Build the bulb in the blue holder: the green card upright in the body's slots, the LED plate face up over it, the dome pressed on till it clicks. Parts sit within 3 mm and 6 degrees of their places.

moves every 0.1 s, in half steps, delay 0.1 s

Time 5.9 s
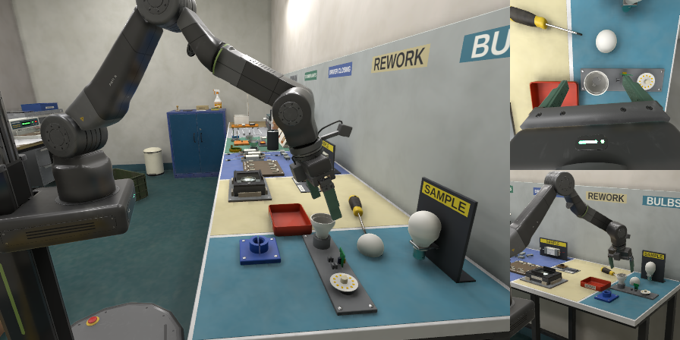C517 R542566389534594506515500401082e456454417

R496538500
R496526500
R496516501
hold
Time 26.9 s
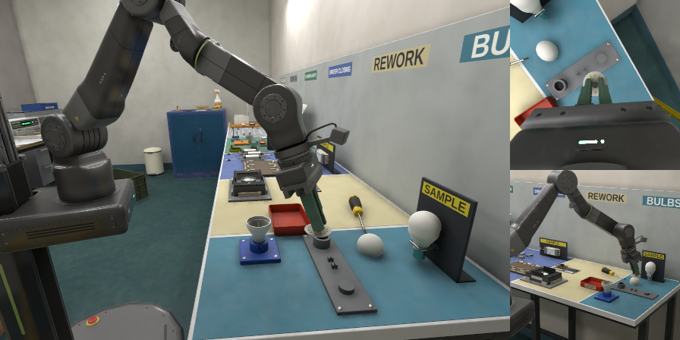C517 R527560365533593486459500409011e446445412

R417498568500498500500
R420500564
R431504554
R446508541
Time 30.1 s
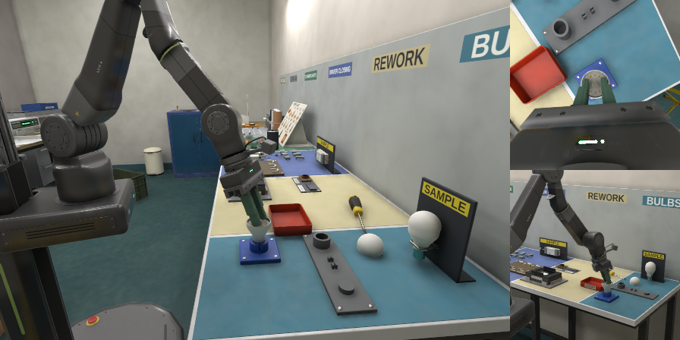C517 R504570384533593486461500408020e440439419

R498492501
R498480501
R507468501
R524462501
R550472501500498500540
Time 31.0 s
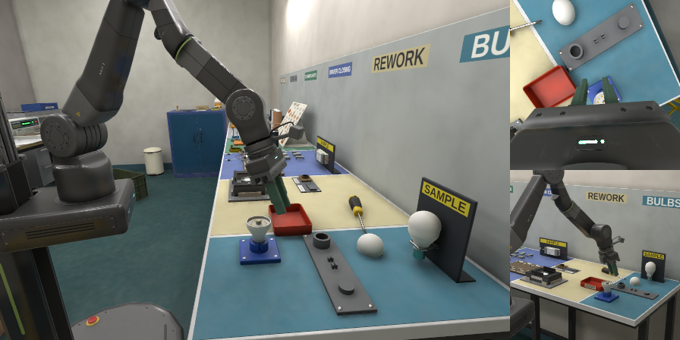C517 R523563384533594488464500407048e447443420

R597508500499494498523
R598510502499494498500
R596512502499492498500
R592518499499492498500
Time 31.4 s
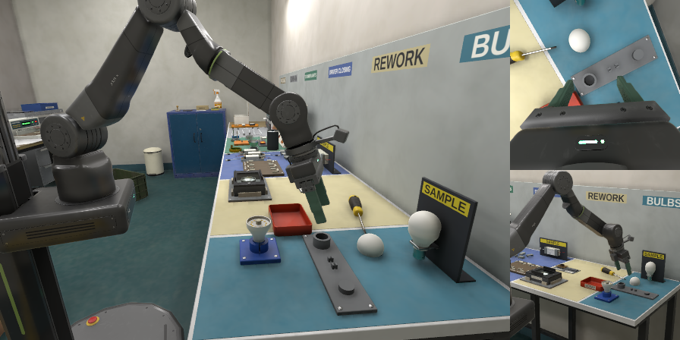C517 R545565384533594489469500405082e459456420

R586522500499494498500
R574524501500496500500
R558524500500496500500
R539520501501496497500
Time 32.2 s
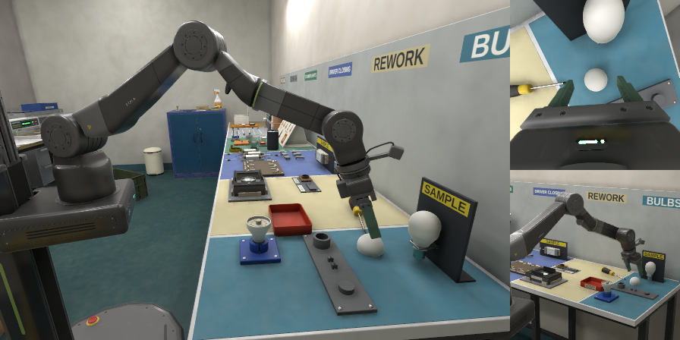C517 R568574384534594491475500403082e471475418

hold
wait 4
R498514501500500500497
R498530501500500500496
R500546500
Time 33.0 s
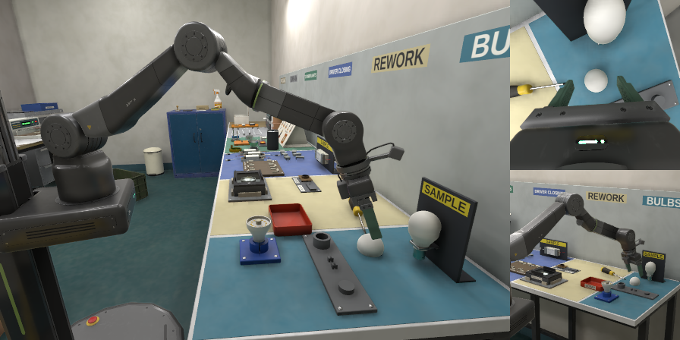C517 R568577384534594491475500403081e473477418

R500552500500500500497
R498544501
R498526501499500498497
R498510501
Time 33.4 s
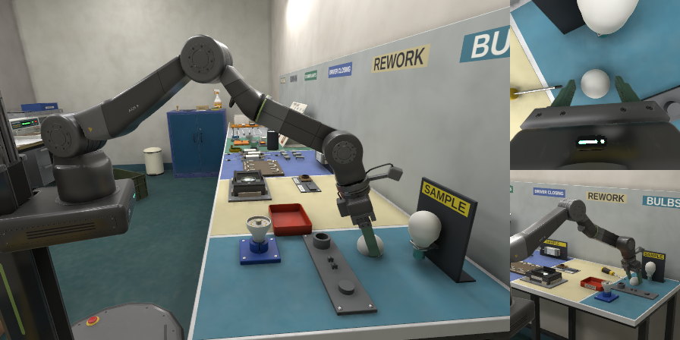C517 R568586383534594491475500403072e475482418

R498502501500500500497
hold
R496498501500500500497
hold
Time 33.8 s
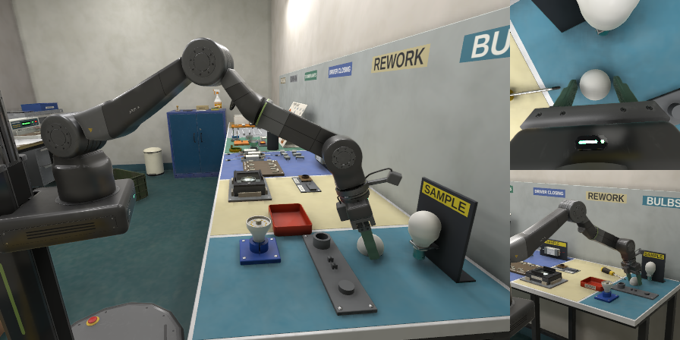C517 R568588383534594491475500403066e475483418

R498496501500500500497
hold
R498498501500500500497
hold
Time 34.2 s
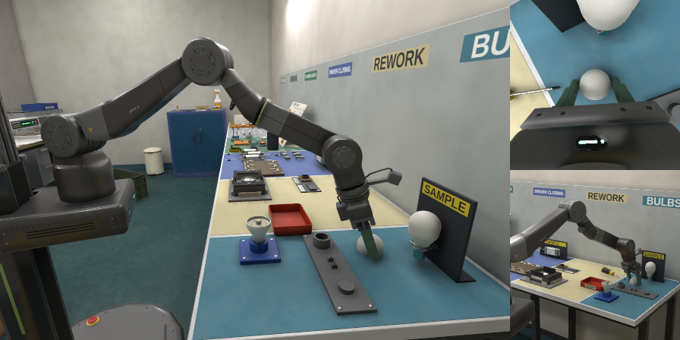C517 R568588383534594491475500403060e475483418

R498498501499500498497
hold
hold
hold
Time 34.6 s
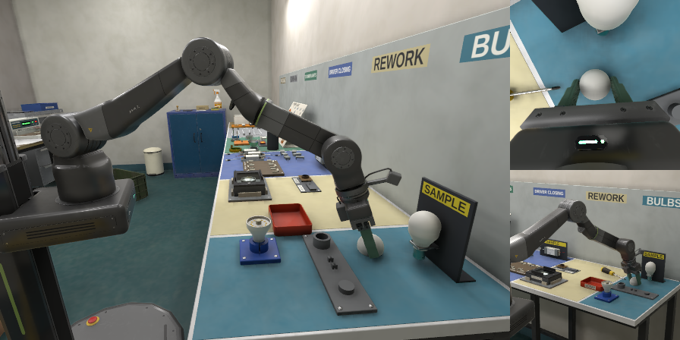C517 R568588383535593491475500403057e475483418

R498484501
R498466501
R496440501
R494420502
R487404501
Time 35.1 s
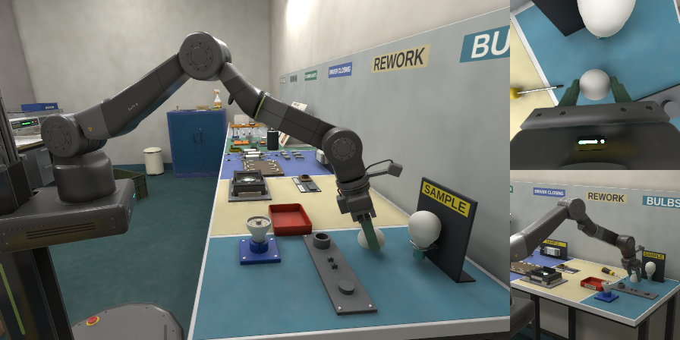C517 R568579383535593491475500403057e472476418

R475402502501502502500
R449418501501504502500
R424442503500504500500
R406468501500506500500
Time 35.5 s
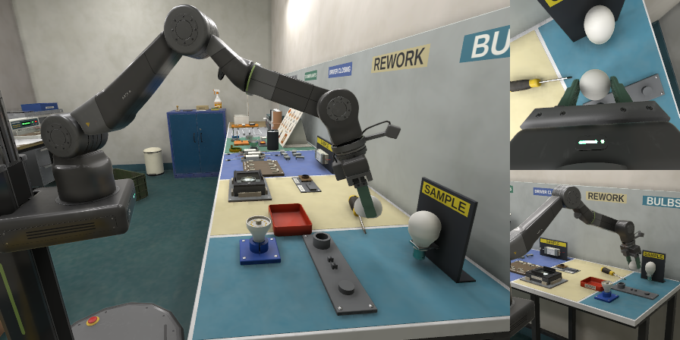C517 R560560383534593491473500404057e462460419

R397488501500506500500
R395498501500506500500
R396498503500506500500
R396498503500506500500
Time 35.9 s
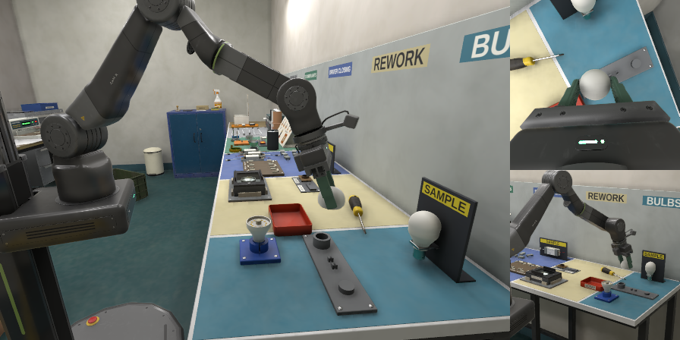C517 R538558384534593489469501405057e449445420

R396498503499506503500
R398498502499506503500
R404500502500504500500
R418502501500504500500
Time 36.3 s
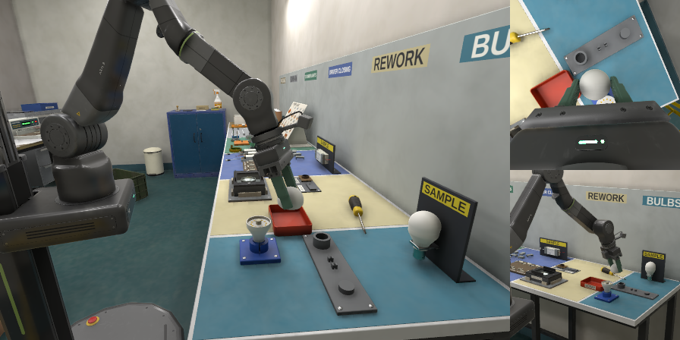C517 R516558384534593487465500406057e437436421

R436504502500504500500
R460506501
R478506500
R490506502
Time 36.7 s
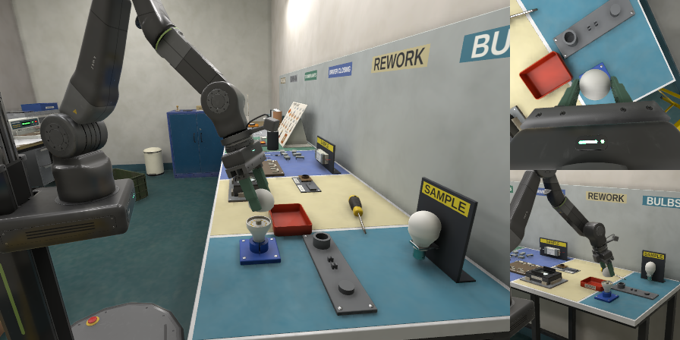C517 R505559384534593487463500407057e433433421

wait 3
R498498501
hold
hold
R498500501
R498506501
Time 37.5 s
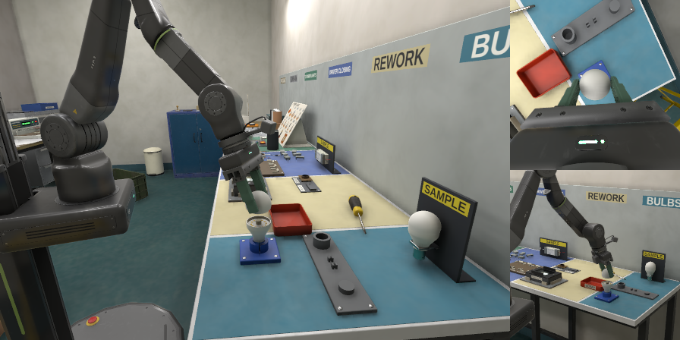C517 R504560384533593487463500407057e433434421

R496510501
R496510501
R498508501
R498508501
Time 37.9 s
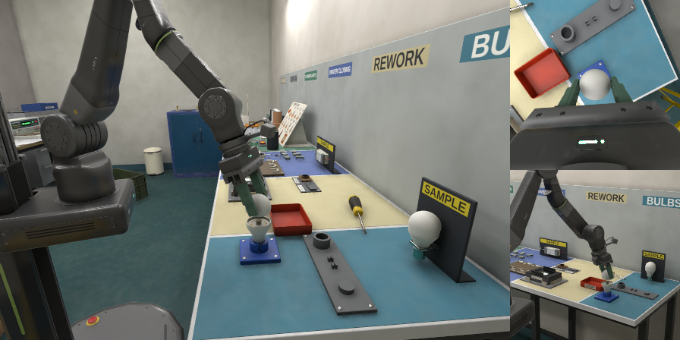C517 R504562384533593487463500407057e435435420

R498510501
R498510501
R498510501
R496510501
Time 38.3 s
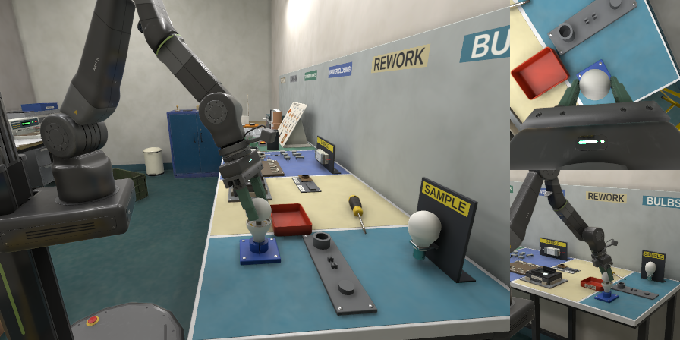C517 R504565384533593487463500407057e437436420

R496510501
R498508501
R498508501
R498510501
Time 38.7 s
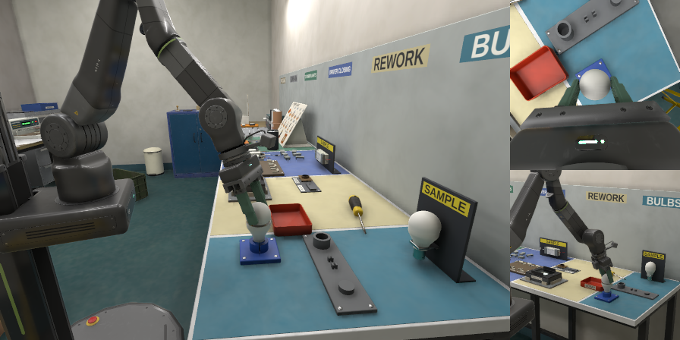C517 R504567384533593487463500407057e438437420

R498510501501500502500
hold
hold
R496500501499500498513
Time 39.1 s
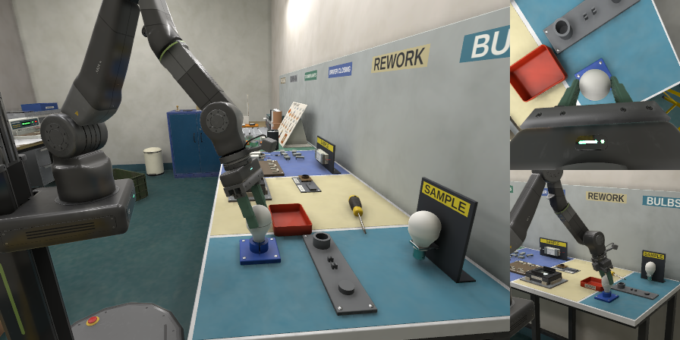C517 R504569384533594487463500407057e440438419

hold
hold
hold
hold
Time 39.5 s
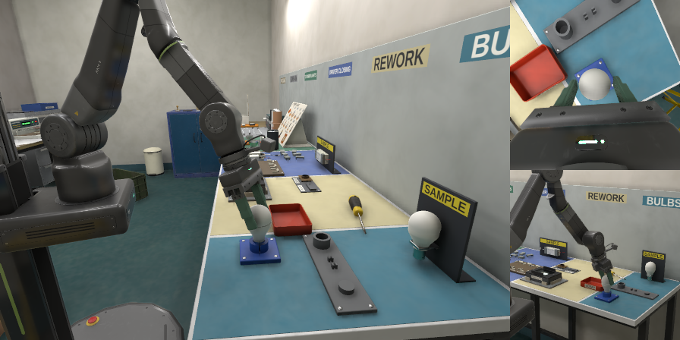C517 R504569384533593487463500407070e440438419

R499488503
R499472503500500500460
R498460501501500502460
R498456501501500502460
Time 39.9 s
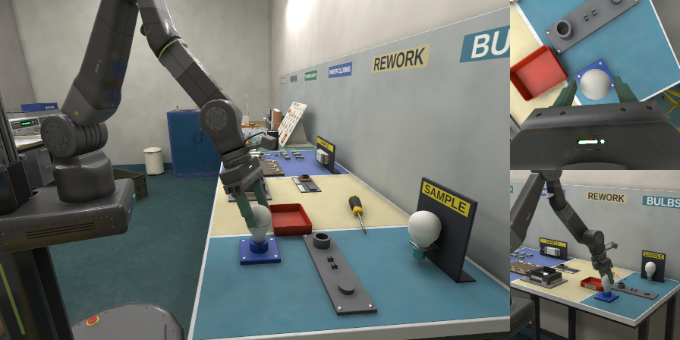C517 R504565384533594487463500407070e436436420

R498464501502500506500
R496480501505500513460
R496488501507500519464
R496492501508500520500
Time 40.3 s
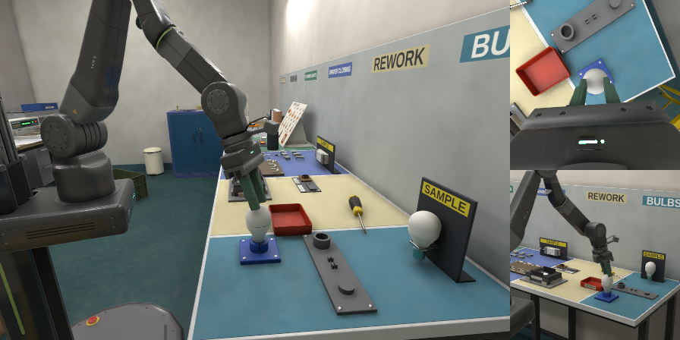C517 R503559384526596490463500407030e434434420

R496492501508500520500
R496492501507500523500
R497492503507500523500
R497492503508500520500
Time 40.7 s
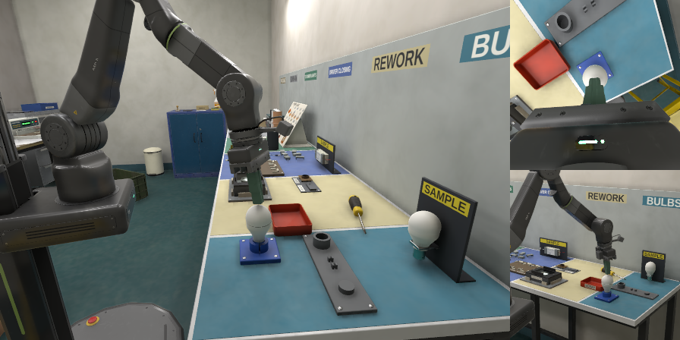C517 R503558384510599496463500407000e438437419

R496498501506500515500
R496504501504500509500
R498508501
R498512501501500502500
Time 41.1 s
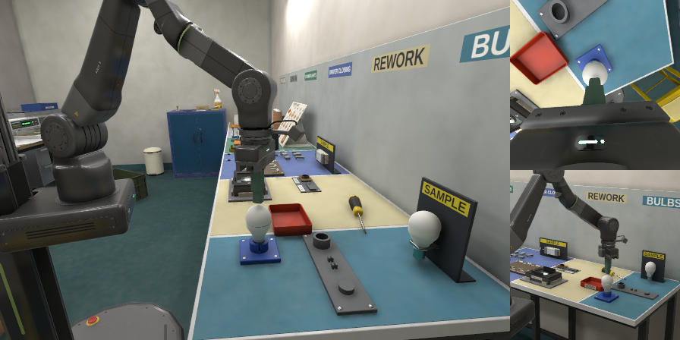C517 R503558384500600500463500407000e441439418

R496512501
R497510503
R497510503
R496514501
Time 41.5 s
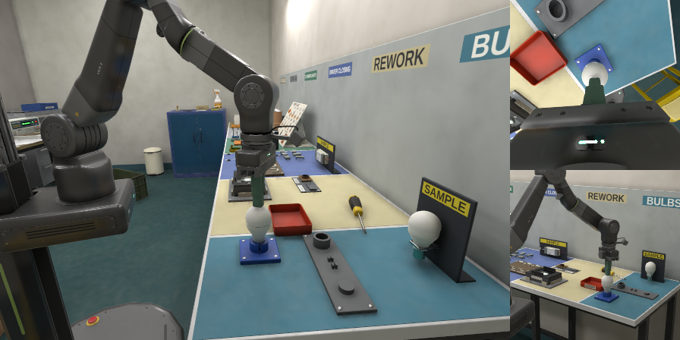C517 R503560384500600500463500407000e442440417

R496520501
R496522501
R496522501
hold
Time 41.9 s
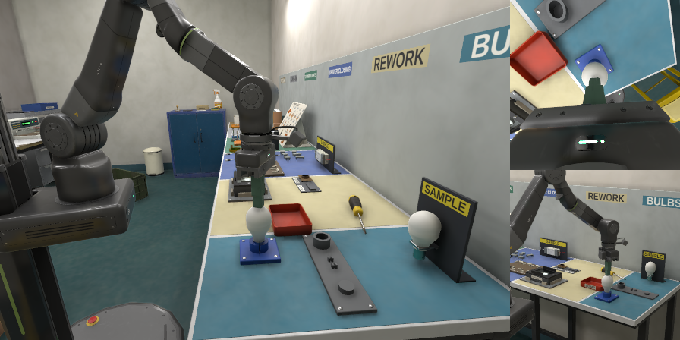C517 R503560384500600500463500407000e442440417

hold
R497512503
R497498503
R494476502499500498500
R491452504496500491540
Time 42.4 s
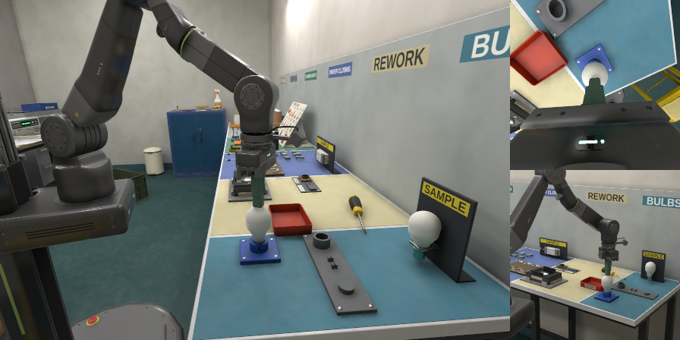C517 R503559384500600500463500407000e441439418

R483444507493500483540
R478448509490500476540
R478454509490500474540
R478460509490500474540
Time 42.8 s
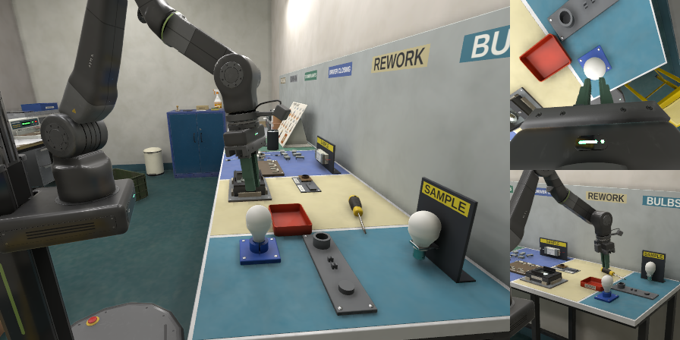C517 R499547386516599494463500407036e427430422

R481466507491500478540
R485472506493500483540
R490482506496500489534
R493490505497500493500
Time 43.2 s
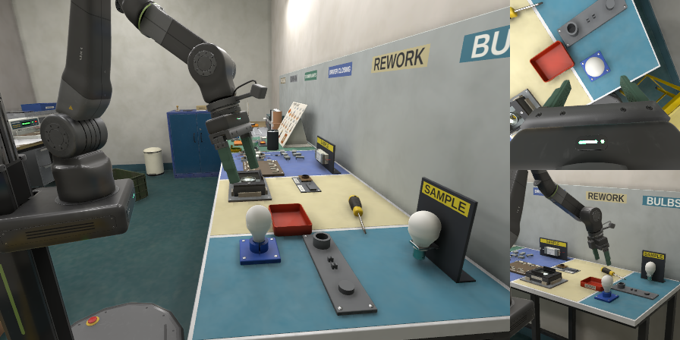C517 R496542387529595488463500407109e417425425

R496494501
hold
hold
hold
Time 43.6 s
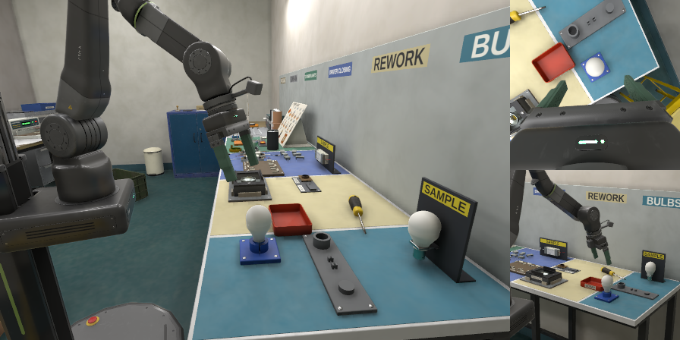C517 R496541387530595488463500407109e416424426

hold
hold
R498500501
hold
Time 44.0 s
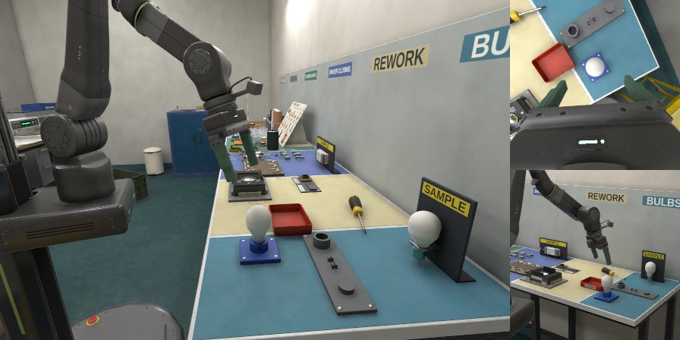C517 R496541387530595488463500407109e416424425

hold
hold
hold
hold
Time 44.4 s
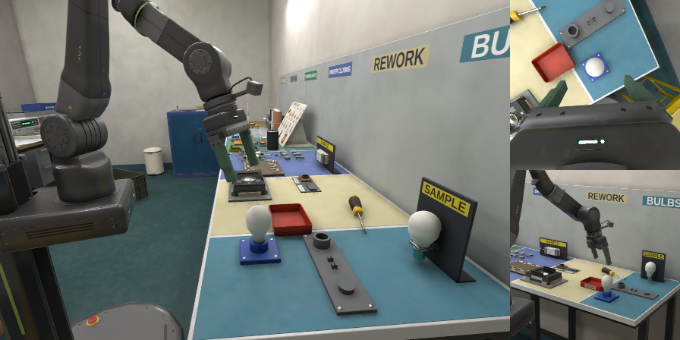C517 R496541387530595488463500407109e416424425

done
